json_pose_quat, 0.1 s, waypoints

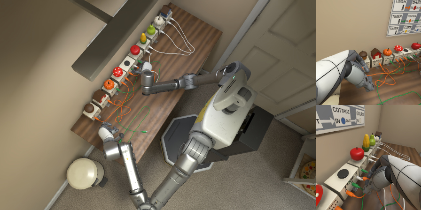R 630 -96 98, 49 7 -87, 11 -99 -1, 0, tips 18 40 122, 19 61 123, 7 49 67, -12 46 60. L 520 338 202, 0 -54 -84, -100 0 0, 5, tips 17 -36 122, 18 -66 124, 7 -47 80, -11 -44 72. Base. Camera 220 455 1513, 11 -27 -96, -84 -54 6
{"right": {"position": [0.630, -0.096, 0.098], "rotation": [0.021, -0.965, -0.053, -0.256], "gripper": 0.000, "thumb": [0.018, 0.040, 0.122], "index": [0.019, 0.061, 0.123], "middle": [0.007, 0.049, 0.067], "ring": [-0.012, 0.046, 0.060]}, "left": {"position": [0.520, 0.338, 0.202], "rotation": [0.201, 0.680, -0.676, 0.201], "gripper": 0.005, "thumb": [0.017, -0.036, 0.122], "index": [0.018, -0.066, 0.124], "middle": [0.007, -0.047, 0.080], "ring": [-0.011, -0.044, 0.072]}, "base": [0.000, 0.000, 0.000]}

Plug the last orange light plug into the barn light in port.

{"right": {"position": [0.642, -0.095, 0.092], "rotation": [0.000, -0.966, 0.000, -0.259], "thumb": [0.021, 0.061, 0.112], "index": [0.023, 0.042, 0.111], "ring": [-0.012, 0.046, 0.061]}, "left": {"position": [0.520, 0.337, 0.202], "rotation": [0.201, 0.682, -0.673, 0.202], "gripper": 0.004, "thumb": [0.018, -0.036, 0.122], "index": [0.019, -0.066, 0.124], "ring": [-0.011, -0.044, 0.071]}, "base": [0.000, 0.001, 0.000]}
